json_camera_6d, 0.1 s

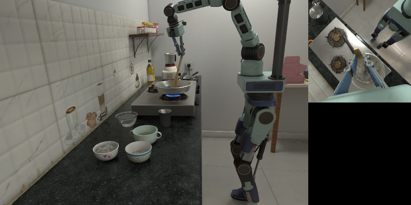R 182 -341 1455, 30 80 52, 74 15 -66, 20. Base. Camera 501, -6 -95 -29
{"arm": {"position": [0.182, -0.341, 1.455], "rotation": [0.605, -0.580, 0.545, 0.737, 0.148, -0.659], "gripper": 0.020}, "base": [0.000, 0.000, 0.000]}

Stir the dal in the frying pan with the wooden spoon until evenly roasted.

{"arm": {"position": [0.182, -0.341, 1.455], "rotation": [0.605, -0.580, 0.546, 0.737, 0.148, -0.659], "gripper": 0.000}, "base": [0.000, 0.000, 0.000]}
